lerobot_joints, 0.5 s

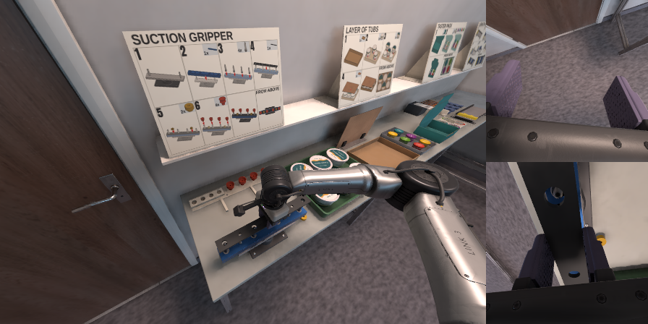R joints 90 52 -93 119 -92 87 -27, 453 -221 149, 1 0 -100, 100 8 1, 35. L joints 66 122 -41 137 -73 63 0, 293 457 370, 62 -4 -79, -34 -91 -22, 94. Torso joints 333. Base. Head -24 42. Camera 236 -34 640, 68 -30 -67, -41 -91 0
{"right_j1.pos": 89.6, "right_j2.pos": 51.6, "right_j3.pos": -92.9, "right_j4.pos": 118.7, "right_j5.pos": -92.1, "right_j6.pos": 87.2, "right_j7.pos": -27.5, "right_grip.pos": 37, "left_j1.pos": 66.1, "left_j2.pos": 122.3, "left_j3.pos": -40.6, "left_j4.pos": 136.9, "left_j5.pos": -72.9, "left_j6.pos": 63.4, "left_j7.pos": 0.2, "left_grip.pos": 100, "t1.pos": 333.2, "forward.pos": 0.0, "left.pos": 0.0, "turn_left.pos": 0.0, "pan.pos": -23.9, "tilt.pos": 41.8}

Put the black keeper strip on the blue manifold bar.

{"right_j1.pos": 89.1, "right_j2.pos": 51.7, "right_j3.pos": -93.1, "right_j4.pos": 118.6, "right_j5.pos": -92.7, "right_j6.pos": 86.8, "right_j7.pos": -27.7, "right_grip.pos": 0, "left_j1.pos": 66.1, "left_j2.pos": 122.2, "left_j3.pos": -40.6, "left_j4.pos": 136.9, "left_j5.pos": -72.9, "left_j6.pos": 63.4, "left_j7.pos": 0.2, "left_grip.pos": 100, "t1.pos": 333.3, "forward.pos": 0.0, "left.pos": -0.2, "turn_left.pos": 0.0, "pan.pos": -23.9, "tilt.pos": 41.8}
